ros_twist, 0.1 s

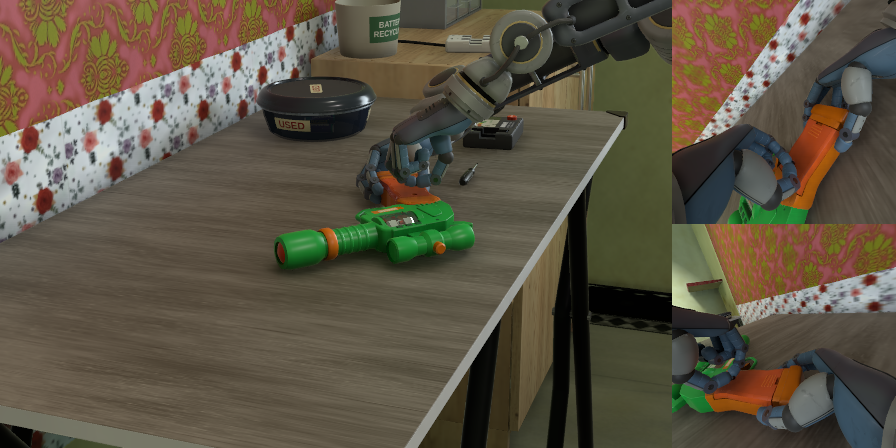R 860 -171 22, -26 85 -46, 96 30 0, 42, tips 13 13 105, 20 67 106, 5 68 105, -8 36 47. L 835 -114 44, 9 2 -100, -98 -19 -9, 0, tips 15 -32 90, 17 -42 91, 6 -37 54, -8 -35 49. Camera 664 1171 446, 19 -93 -33, -98 -20 -2

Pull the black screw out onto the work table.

right_twist: {linear: {x: 0.000, y: 0.000, z: 0.000}, angular: {x: 0.00, y: 0.00, z: 0.00}}
right_gripper: {position: 0.027}
right_thumb: {thumb_x: 0.000, thumb_y: 0.000, thumb_z: 0.000}
right_index: {index_x: 0.000, index_y: 0.000, index_z: 0.000}
right_middle: {middle_x: 0.000, middle_y: 0.000, middle_z: 0.000}
right_ring: {ring_x: 0.000, ring_y: 0.000, ring_z: 0.000}
left_twist: {linear: {x: -0.059, y: -0.013, z: 0.000}, angular: {x: 0.00, y: 0.00, z: 0.00}}
left_gripper: {position: 0.000}
left_thumb: {thumb_x: 0.000, thumb_y: 0.000, thumb_z: 0.000}
left_index: {index_x: 0.000, index_y: 0.000, index_z: 0.000}
left_middle: {middle_x: 0.000, middle_y: 0.000, middle_z: 0.000}
left_ring: {ring_x: 0.000, ring_y: 0.000, ring_z: 0.000}
